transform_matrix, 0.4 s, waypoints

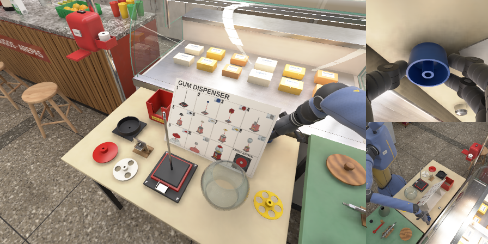R 940 -492 32, 30 25 -92, -64 77 0, 51, tips 0 -37 176, 15 37 178, -15 35 178. Base. Camera 328 -245 709, 65 18 -74, 24 -97 -2
matrix: -0.711 -0.636 0.301 0.940 -0.586 0.772 0.246 -0.492 -0.389 -0.002 -0.921 0.032; gripper: 0.051; thumb: 0.000 -0.037 0.176; index: 0.015 0.037 0.178; middle: -0.015 0.035 0.178
base: 0.000 0.000 0.000

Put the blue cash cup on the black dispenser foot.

matrix: -0.710 -0.636 0.301 0.941 -0.587 0.772 0.246 -0.492 -0.389 -0.002 -0.921 0.037; gripper: 0.035; thumb: 0.000 -0.025 0.174; index: 0.015 0.028 0.176; middle: -0.015 0.027 0.176
